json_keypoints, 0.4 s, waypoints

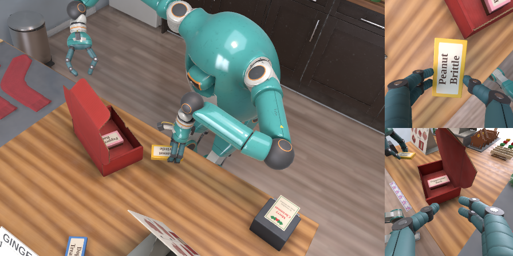R 523 -254 190, 32 69 -65, 91 -42 1, 36, tips 0 -27 145, 12 26 146, -12 26 146. L 431 203 117, 13 -10 -99, -59 -81 0, 53, tips 0 34 145, 12 -36 147, -12 -37 146. Base. Camera 1001 817 1128, -50 -48 -72, -77 63 12
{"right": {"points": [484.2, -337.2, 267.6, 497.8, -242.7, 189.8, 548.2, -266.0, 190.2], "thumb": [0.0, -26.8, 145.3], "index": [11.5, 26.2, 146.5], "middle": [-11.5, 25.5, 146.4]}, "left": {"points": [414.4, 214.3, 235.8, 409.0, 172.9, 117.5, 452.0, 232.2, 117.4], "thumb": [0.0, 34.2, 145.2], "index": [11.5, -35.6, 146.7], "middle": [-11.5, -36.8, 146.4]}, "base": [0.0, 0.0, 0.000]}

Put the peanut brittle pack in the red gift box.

{"right": {"points": [484.3, -337.4, 267.3, 497.7, -242.7, 189.7, 548.4, -266.0, 190.0], "thumb": [0.0, -27.0, 145.3], "index": [11.5, 26.5, 146.4], "middle": [-11.5, 25.7, 146.4]}, "left": {"points": [480.2, 84.8, 234.0, 498.1, 51.7, 116.3, 508.9, 109.5, 116.4], "thumb": [0.0, 23.4, 143.2], "index": [11.5, -22.5, 144.7], "middle": [-11.5, -32.2, 146.1]}}
